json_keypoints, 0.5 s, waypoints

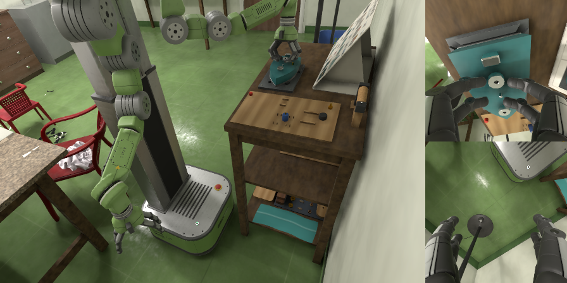R 175 -429 690, 0 0 -100, 60 80 0, 126, tips 18 -74 147, 18 74 147, -18 74 147, -18 -74 147. L 413 426 924, 2 -23 -97, 97 -22 7, 32, tips 18 24 130, 18 -23 130, -18 -20 130, -18 20 130. Base. Camera 692 -651 1483, -42 61 -67, 88 45 -14
{"right": {"points": [175.6, -428.8, 809.5, 131.3, -487.0, 689.6, 219.6, -370.5, 689.5], "thumb": [18.4, -73.9, 146.7], "index": [18.4, 73.7, 146.7], "middle": [-18.4, 73.7, 146.7], "ring": [-18.4, -73.7, 146.7]}, "left": {"points": [411.6, 453.8, 1040.2, 438.5, 420.2, 925.3, 388.3, 431.6, 921.8], "thumb": [18.4, 24.3, 130.3], "index": [18.4, -23.3, 129.8], "middle": [-18.4, -19.8, 129.5], "ring": [-18.4, 19.8, 129.9]}, "base": [0.0, 0.0, 0.000]}

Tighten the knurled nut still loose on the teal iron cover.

{"right": {"points": [175.3, -429.2, 809.4, 131.2, -487.3, 689.3, 219.4, -370.8, 689.4], "index": [18.4, 73.6, 146.7], "middle": [-18.4, 73.6, 146.7], "ring": [-18.4, -73.6, 146.7]}, "left": {"points": [408.4, 450.9, 1040.5, 443.4, 429.6, 925.3, 397.9, 421.9, 922.2], "thumb": [18.4, 21.4, 130.5], "index": [18.4, -21.5, 130.5], "middle": [-18.4, -20.9, 130.3], "ring": [-18.4, 20.2, 129.4]}, "base": [-0.2, 0.3, 0.000]}
